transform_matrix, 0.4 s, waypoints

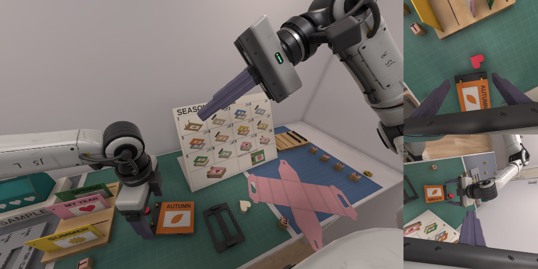R 379 -155 1134, 25 74 -63, 44 49 75, 0. L 389 2 848, 0 0 -100, 91 -41 0, 106. Base. Head -26 36. Camera 149 -38 1264, 73 -35 -58, -43 -90 0
right matrix: -0.859 0.445 0.253 0.379 0.470 0.488 0.735 -0.155 0.203 0.751 -0.628 1.134; gripper: 0.000
left matrix: 0.411 0.912 0.002 0.389 0.912 -0.411 -0.003 0.002 -0.002 0.003 -1.000 0.848; gripper: 0.106
base: 0.000 0.000 0.000
head: -0.449 0.620

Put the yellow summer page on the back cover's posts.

right matrix: -0.720 0.563 0.406 0.383 0.661 0.378 0.648 -0.108 0.211 0.735 -0.645 1.118; gripper: 0.020
left matrix: 0.445 0.885 0.139 0.385 0.895 -0.441 -0.061 0.043 0.008 0.152 -0.988 0.937
